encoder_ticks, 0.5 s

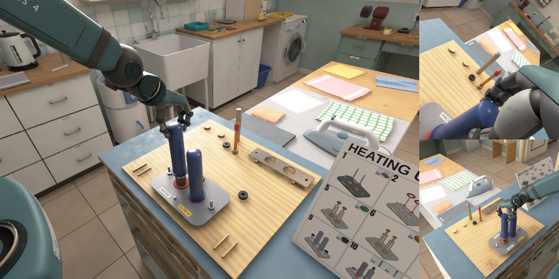R joints -5 1 134 8 0, 493 51 240, 0 0 -100, 100 8 0, 34, tips 15 21 124, 24 70 125, 6 70 126. Torso joints 709. Base. Camera 204 -392 592, 55 58 -60, 72 -69 -2
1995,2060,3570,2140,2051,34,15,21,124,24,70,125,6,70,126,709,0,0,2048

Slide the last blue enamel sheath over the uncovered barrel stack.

1994,2143,3599,2030,2052,19,17,41,119,23,60,123,6,60,122,709,0,0,2048
